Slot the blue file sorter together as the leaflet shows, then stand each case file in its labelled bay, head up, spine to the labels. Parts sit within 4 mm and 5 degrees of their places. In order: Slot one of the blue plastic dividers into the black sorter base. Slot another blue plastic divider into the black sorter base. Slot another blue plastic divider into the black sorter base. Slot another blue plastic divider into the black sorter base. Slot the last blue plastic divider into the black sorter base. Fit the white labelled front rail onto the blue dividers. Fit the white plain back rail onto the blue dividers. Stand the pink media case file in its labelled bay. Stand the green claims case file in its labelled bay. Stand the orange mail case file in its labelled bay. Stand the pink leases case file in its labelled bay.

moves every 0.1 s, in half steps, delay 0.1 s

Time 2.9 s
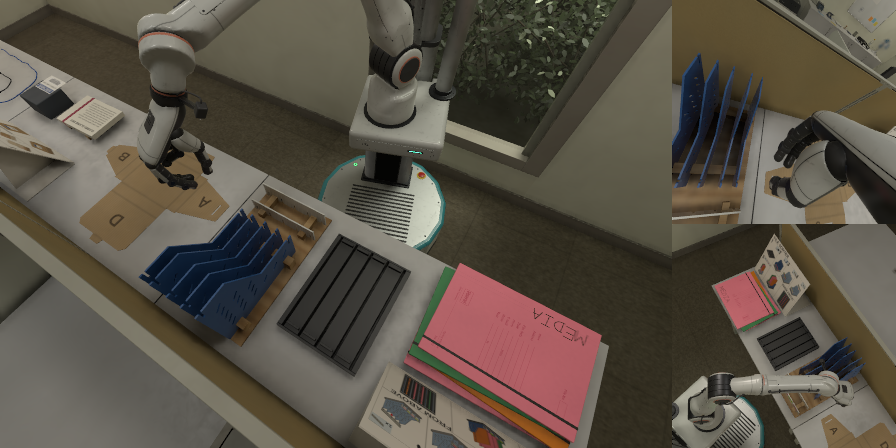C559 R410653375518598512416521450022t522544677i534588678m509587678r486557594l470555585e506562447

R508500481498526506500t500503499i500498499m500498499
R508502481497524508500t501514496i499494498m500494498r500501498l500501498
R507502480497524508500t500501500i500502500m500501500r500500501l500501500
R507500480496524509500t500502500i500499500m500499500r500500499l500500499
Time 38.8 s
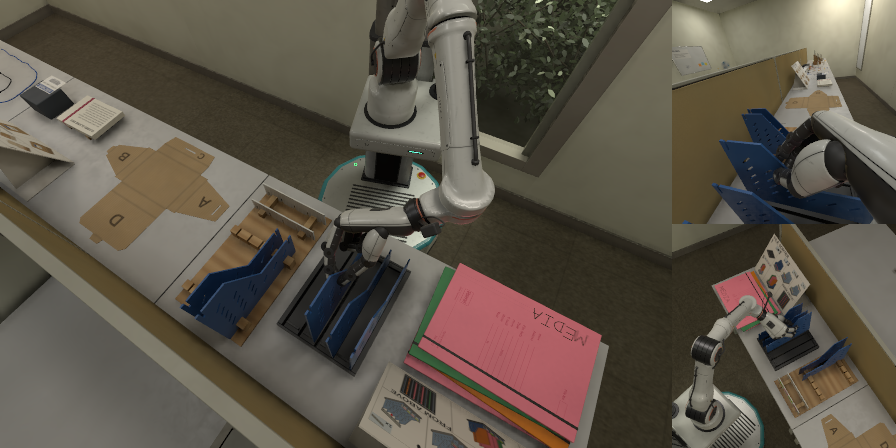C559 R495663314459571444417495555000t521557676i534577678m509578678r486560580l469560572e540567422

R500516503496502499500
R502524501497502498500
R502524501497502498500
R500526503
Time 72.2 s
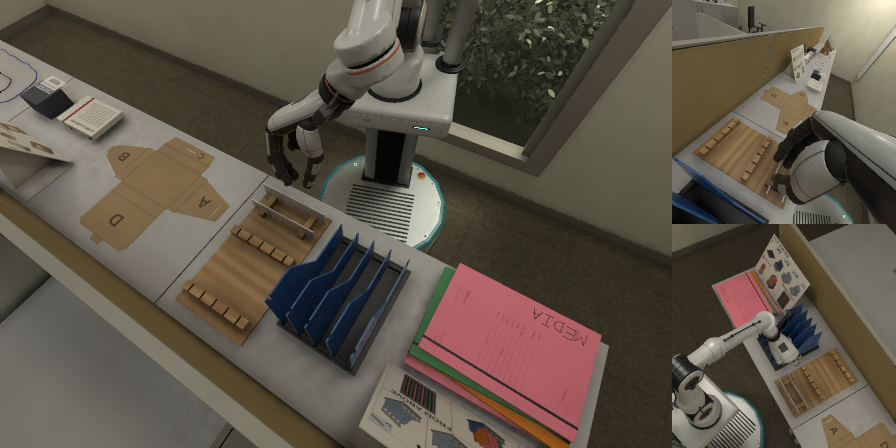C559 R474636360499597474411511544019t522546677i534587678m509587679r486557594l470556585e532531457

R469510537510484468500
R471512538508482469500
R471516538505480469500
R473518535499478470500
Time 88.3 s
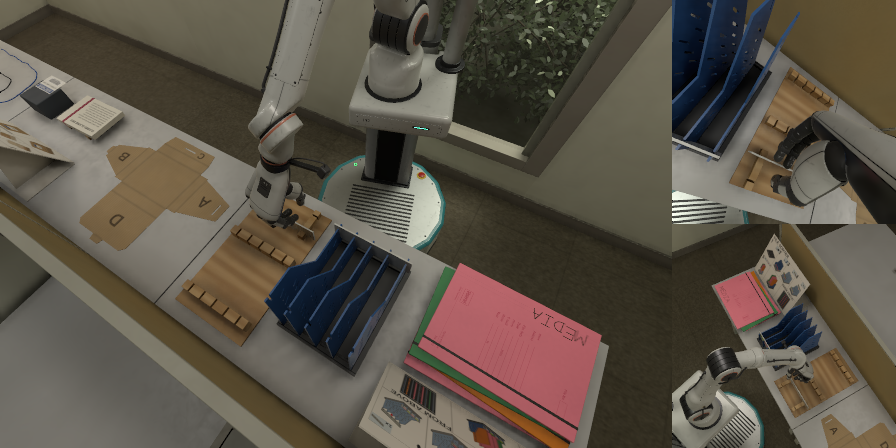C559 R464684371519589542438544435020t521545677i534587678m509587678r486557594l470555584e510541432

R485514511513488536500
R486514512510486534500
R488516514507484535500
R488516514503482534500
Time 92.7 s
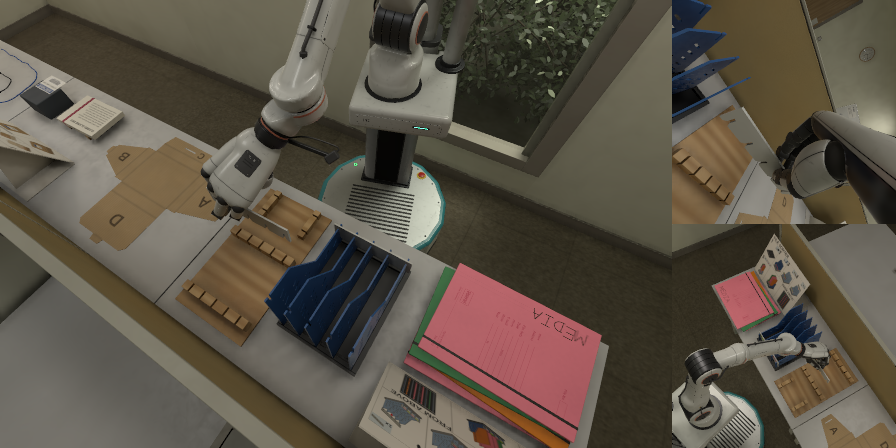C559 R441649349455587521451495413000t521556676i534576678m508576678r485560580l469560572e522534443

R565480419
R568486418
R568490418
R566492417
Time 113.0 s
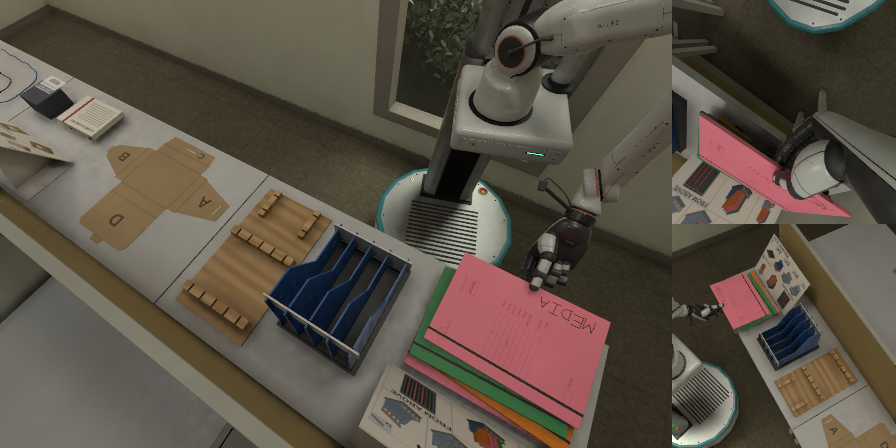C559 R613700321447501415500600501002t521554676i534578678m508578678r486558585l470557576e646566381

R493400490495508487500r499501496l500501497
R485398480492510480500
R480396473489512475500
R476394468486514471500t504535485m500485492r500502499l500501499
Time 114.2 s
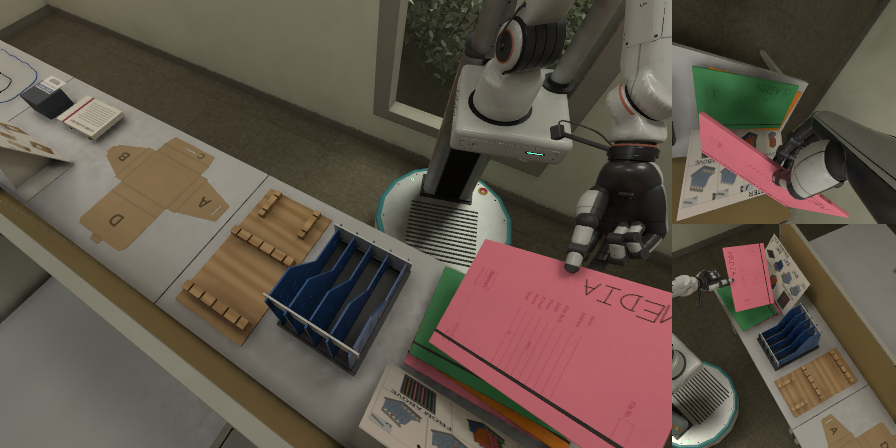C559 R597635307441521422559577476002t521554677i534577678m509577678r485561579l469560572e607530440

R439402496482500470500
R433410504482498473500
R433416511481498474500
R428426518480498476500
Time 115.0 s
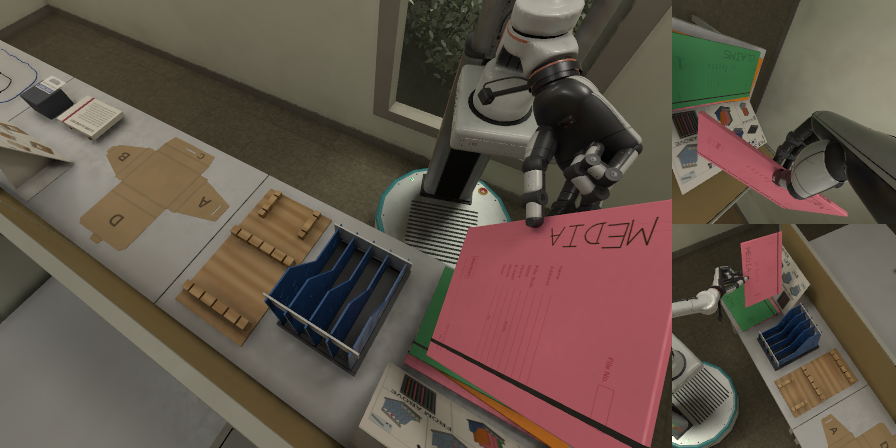C559 R568603312455522414586537464002t521554677i534577678m509577678r485561579l469560572e618533460

R407486555479504485500
R406494561479504485500
R405500565479506485500
R408506565478508487500
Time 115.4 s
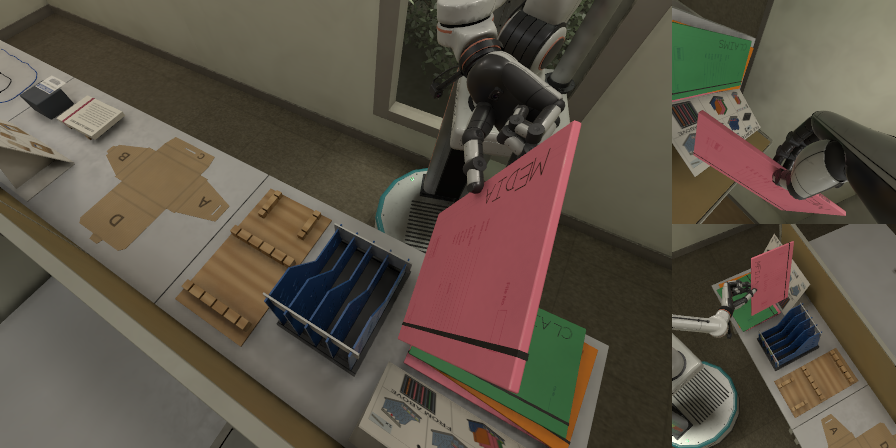C559 R549600325457515411590520460002t521554676i534577678m509578678r485561579l469560572e621532452

R408510565478508489500
R409514566478508489500
R411516567479508492500
R414518566477508494500
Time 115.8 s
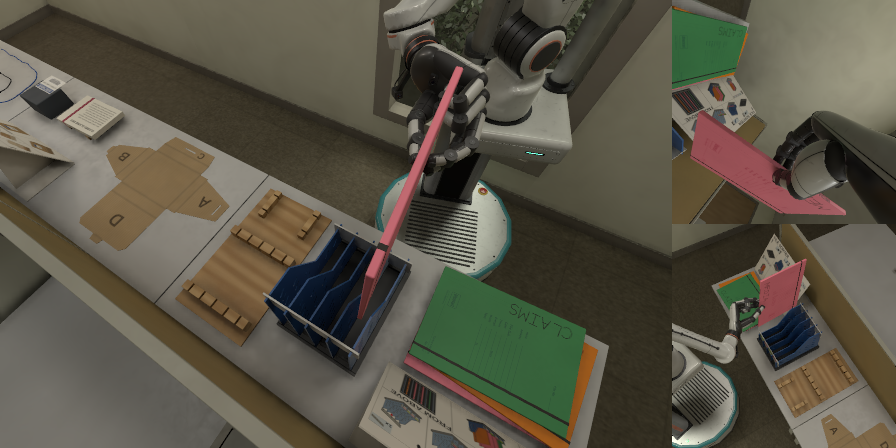C559 R529601340455506411589504455002t521554676i534577678m509578678r485561579l469560572e610530441

R425518557480508498500
R438516546483508500500
R459512530489506502500
R476508517494504501500
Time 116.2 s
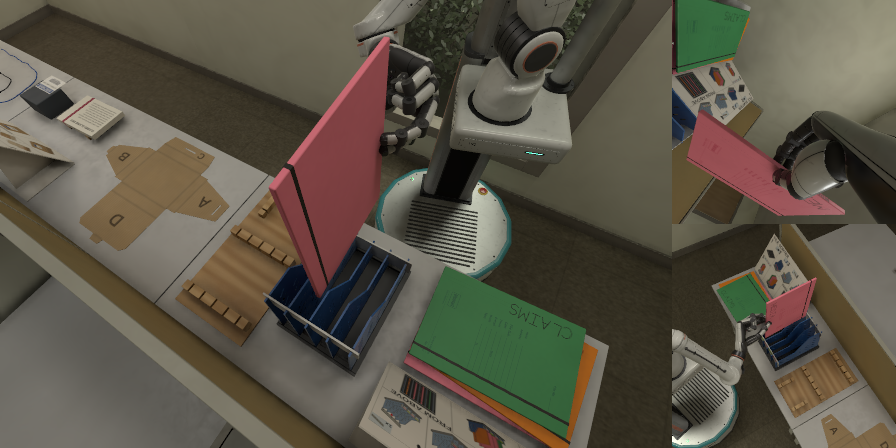C559 R514603352451495413587496452002t521554676i534577678m509578678r485561579l469560572e592531437

R491504506497502500500
hold
hold
R501500498497502500500
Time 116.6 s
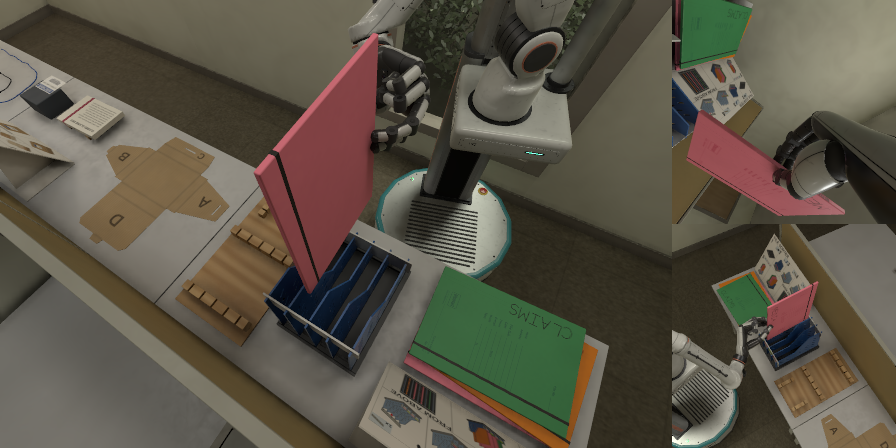C559 R512604354451493413587496451002t521554676i534577678m509578678r485561579l469560572e587532437

hold
R501502498
R501510498500502503500
R501522496m499483491
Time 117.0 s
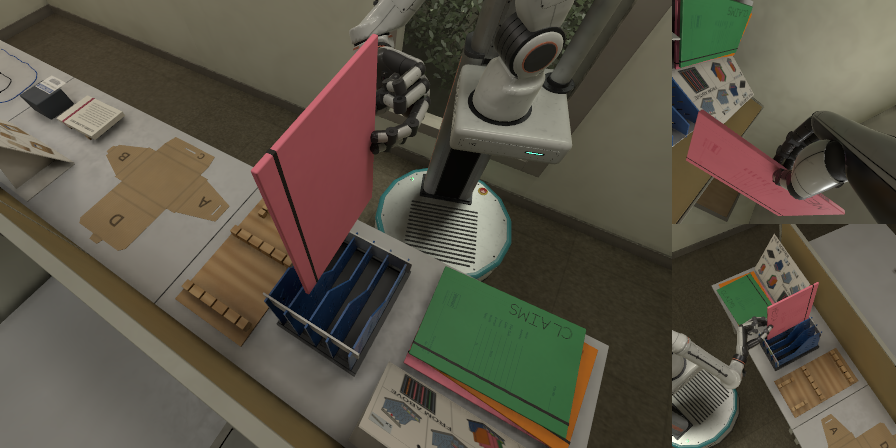C559 R511604354450493414587496450002t521554676i534577678m509578678r485561579l469560572e587532437

R500540493500502503500
R500560490500504503500
R497580490
R496590492
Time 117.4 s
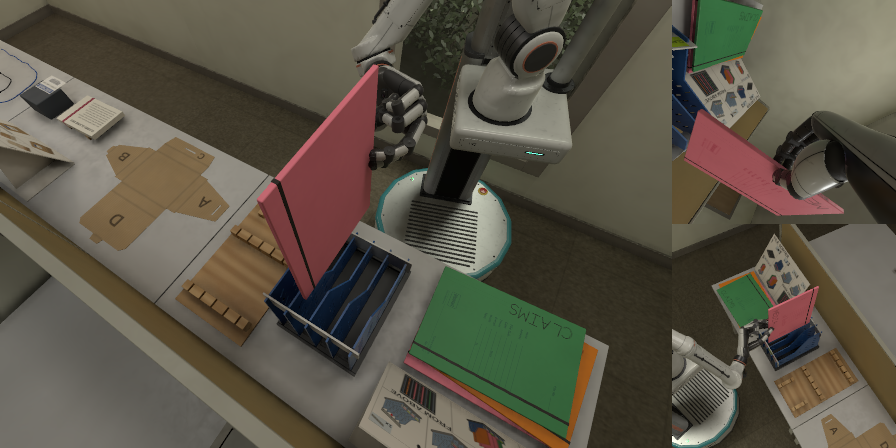C559 R511615352448493415586498448002t521554676i534577678m510578678r485561579l469560572e581534436

R494592488
R492588484
R493576485
R495560489
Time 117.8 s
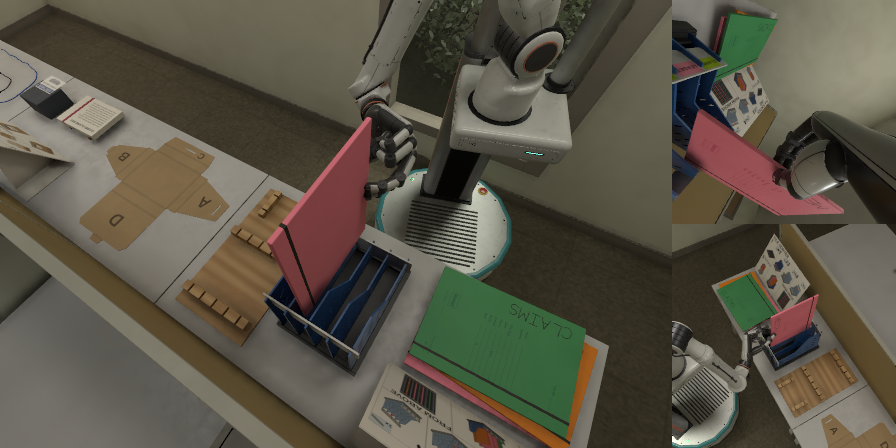C559 R509635349448492415586498448002t521554676i534577678m510578678r485561579l469560572e562542431

R497538493
R500522497
R501508498
hold
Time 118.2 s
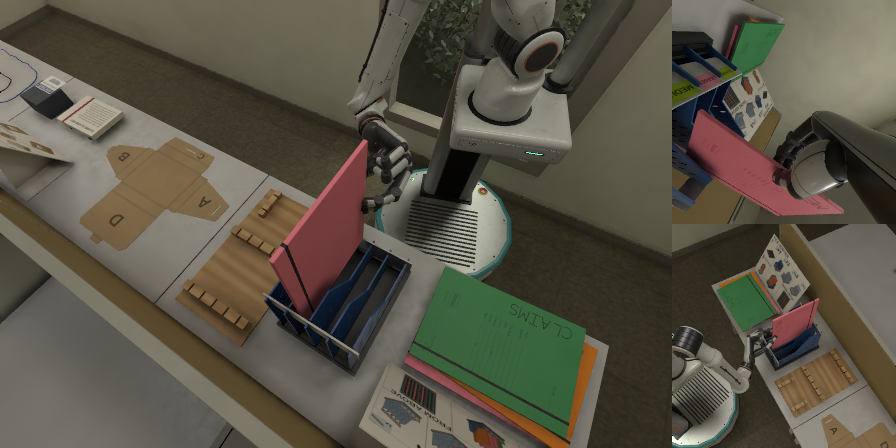C559 R508643347448492415585498448002t521554676i534577678m510578678r485561579l469560572e554549429

hold
Rt505534485i496485494m497482490
R502498501
hold
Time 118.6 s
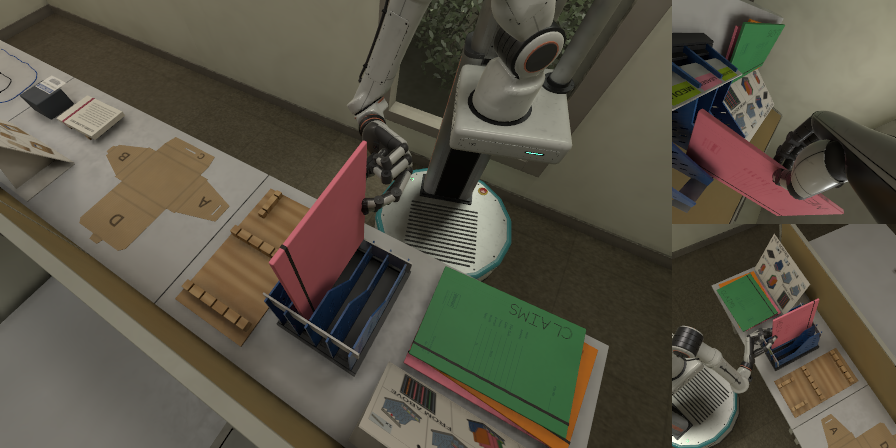C559 R508643347448493415585498448002t521554676i533578678m509578678r485561579l469560572e554548429

R504498501499500502500
hold
hold
hold
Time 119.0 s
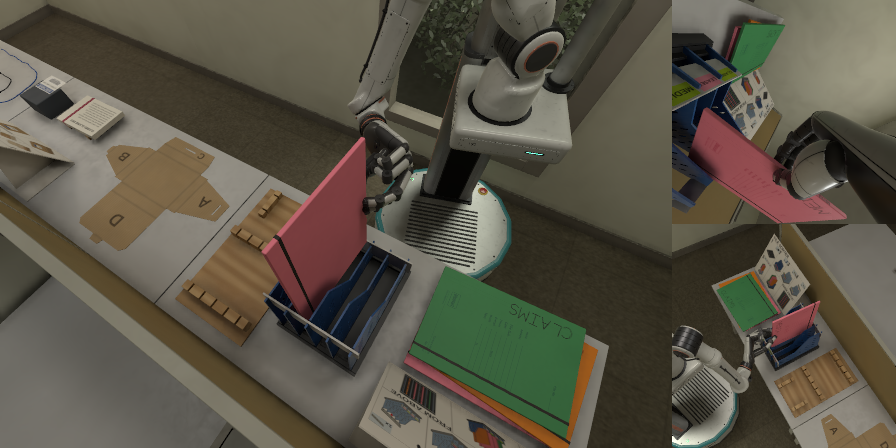C559 R509643347448493415585498448002t521555676i533578678m508578678r485561579l469560572e554548429

R500502500500498503500
R497506500502496504500
R494514501504494505500
R497526500504494505500
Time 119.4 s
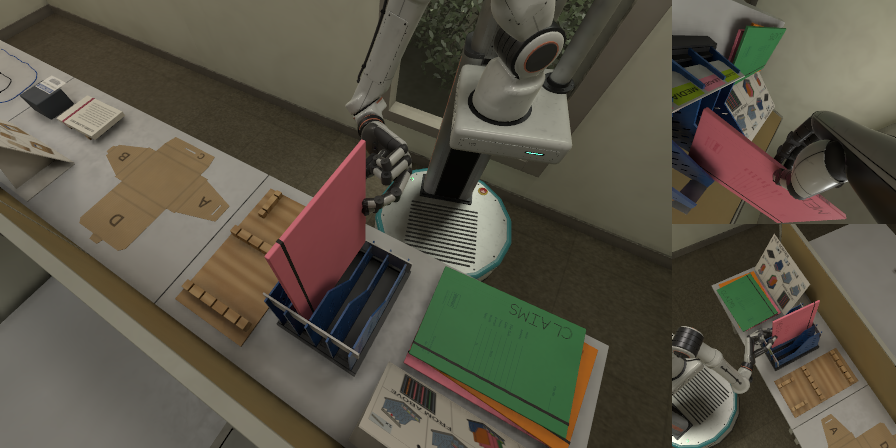C559 R508644347450493414586500450002t521555676i533578678m508578678r485561579l469560572e553549429

R499544502502496504500
R502560501
R502564501
R503560502t505533486i497483493
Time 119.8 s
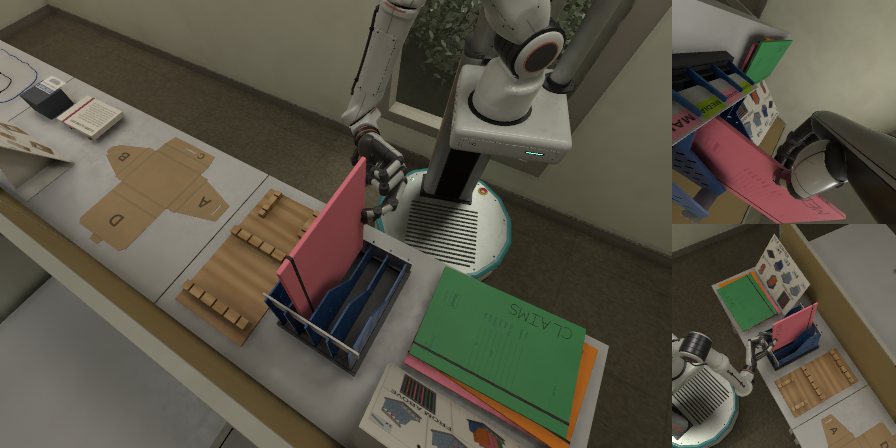C559 R508655347453494412588503452002t521555676i533578678m508578678r485561579l469560572e546555428

R503544502
R502526501
R502510501
hold
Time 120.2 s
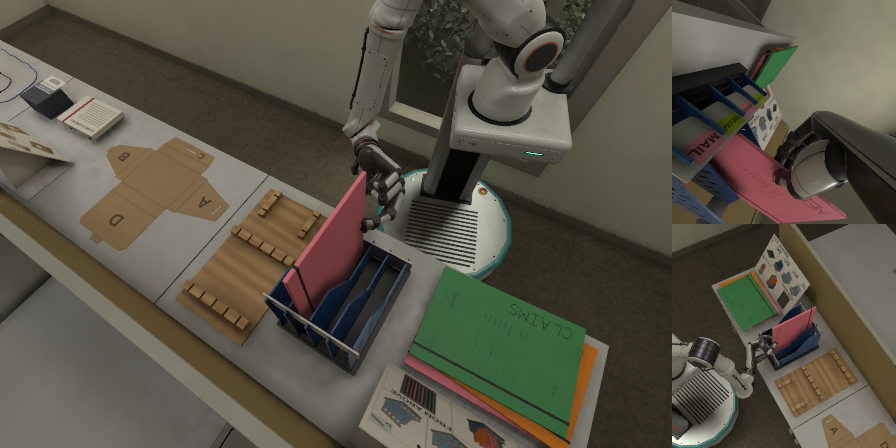C559 R508664348452493412588503452002t521555676i533578678m508578678r485561579l469560572e539563426

R502498501
hold
hold
R502504501
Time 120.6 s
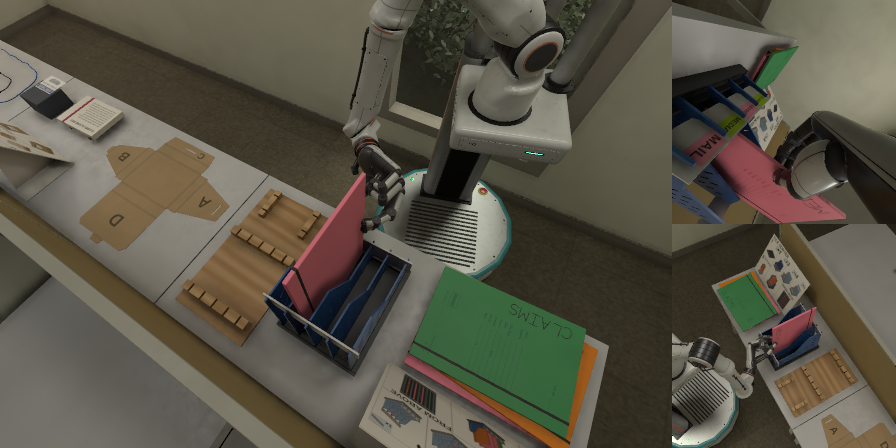C559 R508664348452494412588503452002t521555676i533578678m508578678r485561579l469560572e539563426

R503510502
R503516502
R502518501
R502516501t504532486
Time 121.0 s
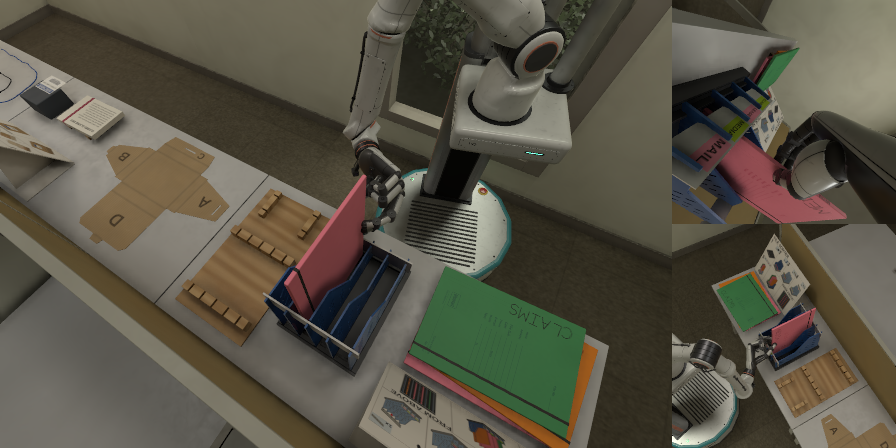C559 R508667348452494412588503452002t521555676i533578678m508578678r485561579l469560572e538565426

R502512501
R502506501
hold
hold
Rt502517494i499492497m500490495
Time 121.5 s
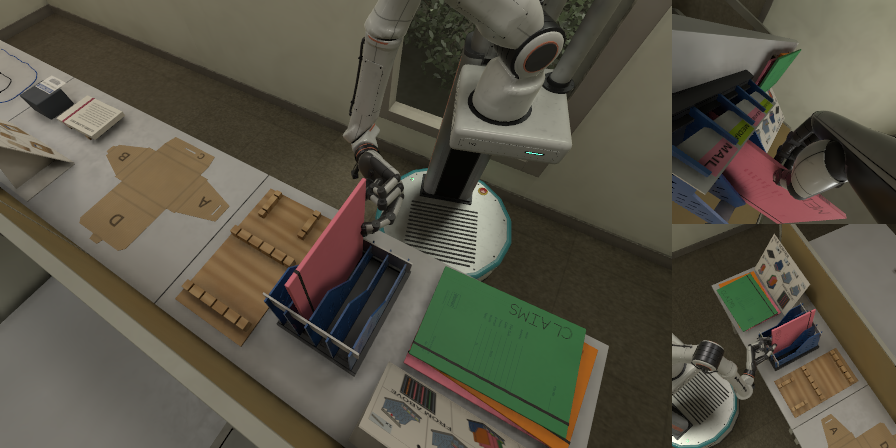C559 R508669348452494412588503452002t521555676i533578678m508578678r485561579l469560572e536567426

Rt501500500i500499500m500499500
R502500501500500500500t500499500i500501500m500501500
Rt500499500i500502500m500502500
Rt500499499i500502499m500502499
R503500500t500498500i500503500m500503500
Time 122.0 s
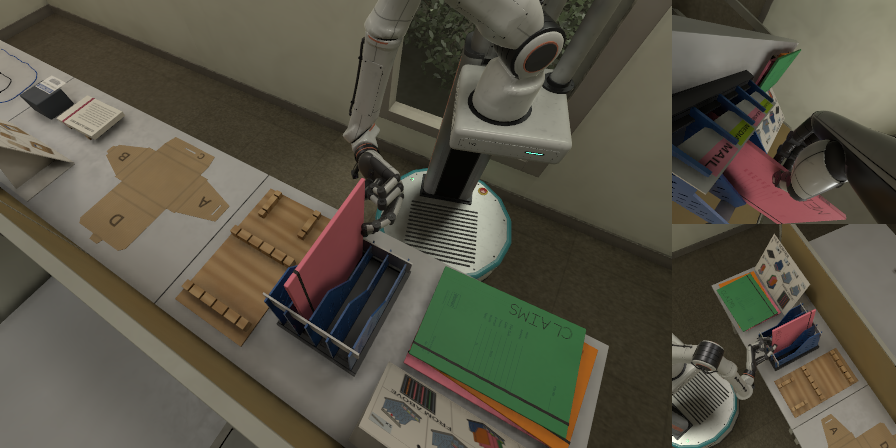C559 R508669348452494412588503452007t520552677i533580678m508580679r485561579l469560572e536567426

Rt501496500i500504500m500504500r500497504l501497503
Rt501497500m501504500r501496505l500498504
Rr500497510l501497508
Rl500500505
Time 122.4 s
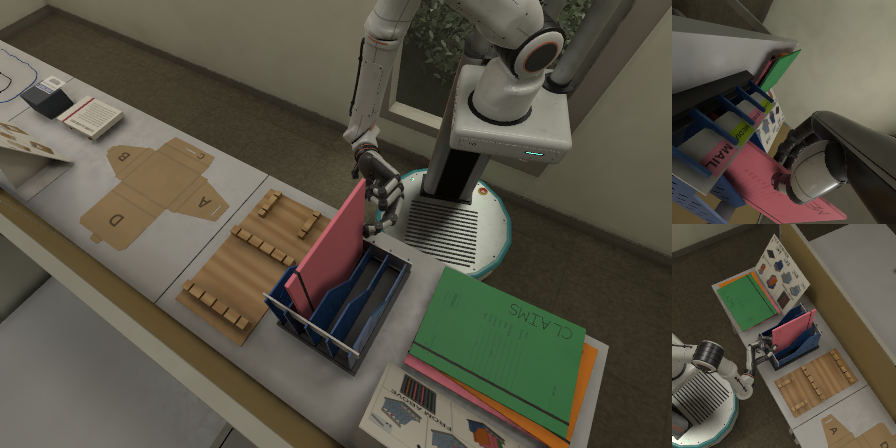C559 R508670348452494412588503452014t521548676i533584678m508584678r486558584l469557576e536567426

Rr500499505l501499503
Rr500500503l501500502
Rr500500503l501500502
Rr500500503l500500502
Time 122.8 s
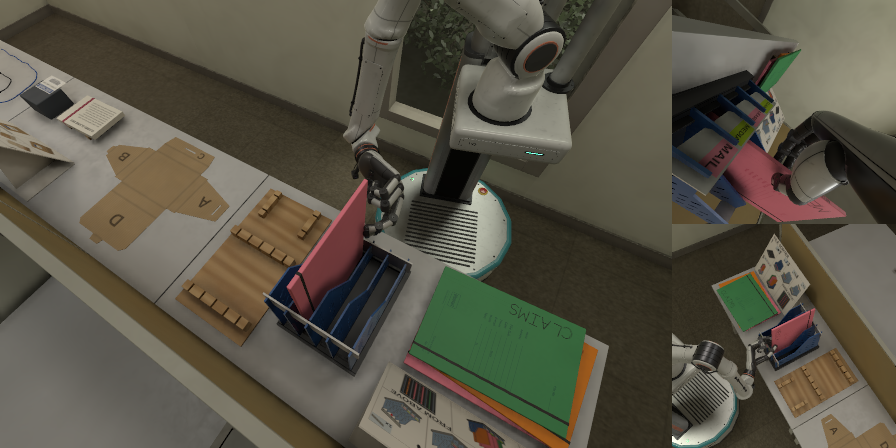C559 R508670348452494412588503452015t521548676i533585678m509585678r486557591l469556581e536567426

Rl500500502
hold
Rr500500501l501500502
Rl501499501
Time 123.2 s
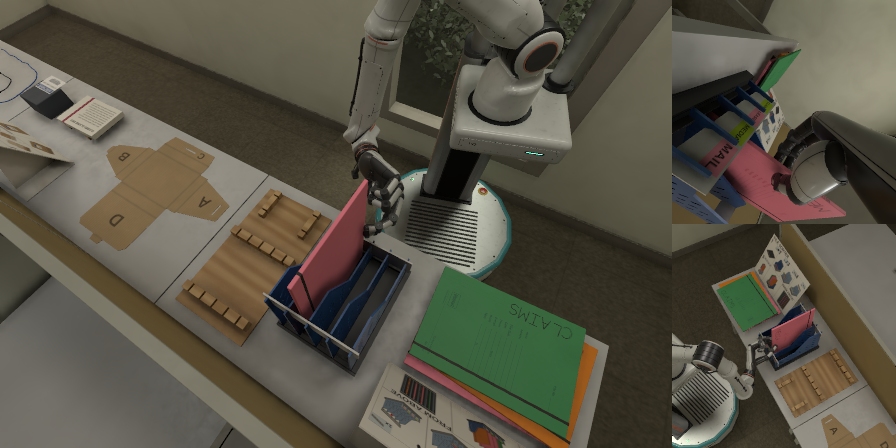C559 R508670348452494412588503452015t521548676i533585678m509585678r486557593l469556583e536567426

Rl501499501
hold
hold
hold
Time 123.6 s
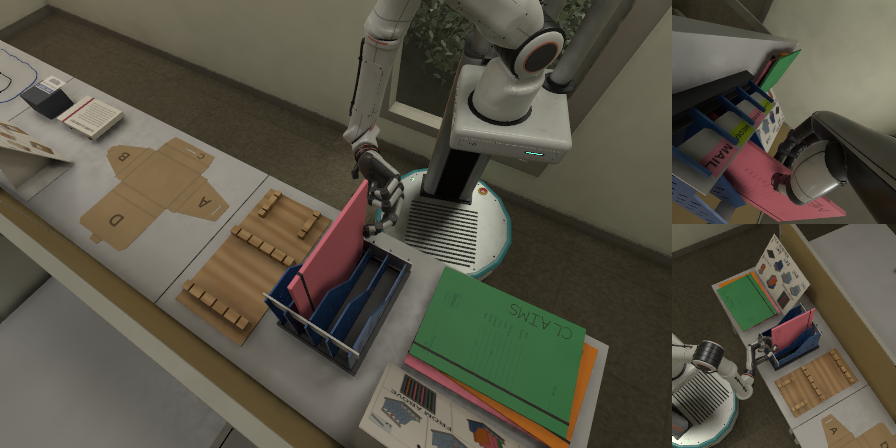C559 R508670348452494412588503452015t521548676i533585678m509585678r486557594l470555584e536567426

hold
hold
hold
hold
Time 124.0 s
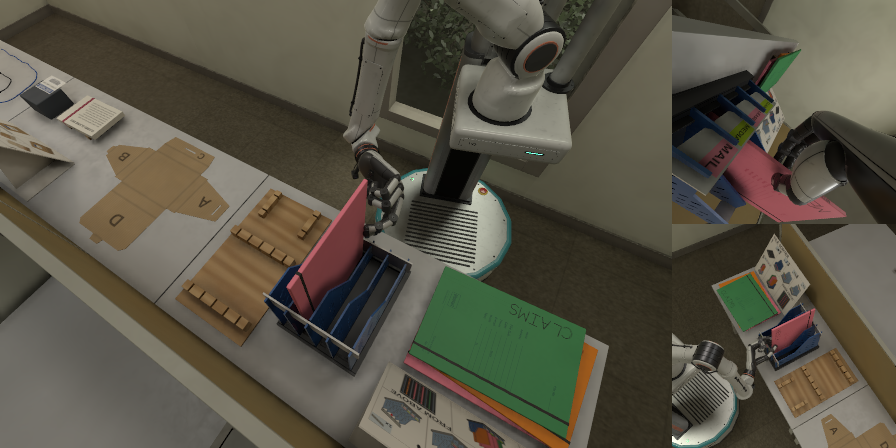C559 R508670348452494412588503452015t521548676i533585678m509585678r486557594l470555584e536567426

hold
hold
hold
hold
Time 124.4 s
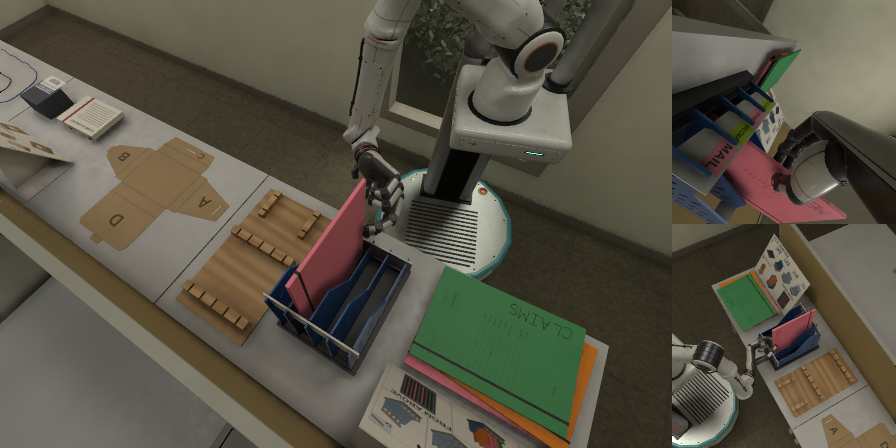C559 R508670348452494412588503452015t521548676i533585678m509585678r486557594l470555584e536567426

hold
hold
hold
hold
